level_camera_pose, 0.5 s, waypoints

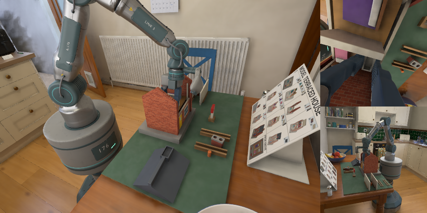R 24 440 606, -10 97 -21, 90 0 -44, 25. Base. Camera 1341, -5 57 82, 100 9 0
R506610401490597479590500456025 B500500500

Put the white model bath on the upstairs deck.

R506610402490597479590500456040
